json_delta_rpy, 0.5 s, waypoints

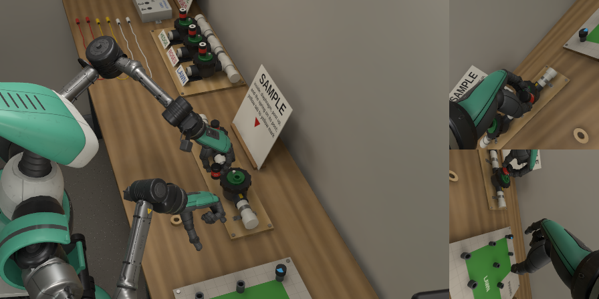R 469 -250 246, 32 -39 -87, 77 64 0, 56, tips 15 -2 124, 15 95 125, 6 43 74, -10 40 66, -21 39 59. L 560 16 168, -1 1 -100, -98 20 1, 20, tips 15 -27 124, 24 -62 126, 6 -61 125, -10 -42 56, -22 -42 51. Base. Camera 230 -1069 1317, 22 69 -69, 96 -28 3

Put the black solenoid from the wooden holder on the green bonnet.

{"right": {"position": {"x": 0.1, "y": 0.1, "z": 0.6}, "thumb": {"thumb_x": 0.1, "thumb_y": -0.1, "thumb_z": 0.0}, "index": {"index_x": 0.0, "index_y": 0.2, "index_z": 0.0}, "middle": {"middle_x": 0.0, "middle_y": 0.2, "middle_z": -0.6}, "ring": {"ring_x": 0.0, "ring_y": 0.0, "ring_z": 0.1}, "little": {"little_x": 0.3, "little_y": -0.1, "little_z": -0.7}}, "left": {"position": {"x": 51.9, "y": 9.6, "z": -6.2}, "rotation": {"roll": -0.1, "pitch": -0.6, "yaw": 21.8}, "grip": 0.05, "thumb": {"thumb_x": 2.7, "thumb_y": -21.8, "thumb_z": -6.9}, "index": {"index_x": -2.2, "index_y": 12.6, "index_z": -3.8}, "middle": {"middle_x": -0.2, "middle_y": 9.4, "middle_z": -3.9}, "ring": {"ring_x": -0.4, "ring_y": 0.5, "ring_z": 0.5}, "little": {"little_x": 0.3, "little_y": 0.0, "little_z": 0.0}}}
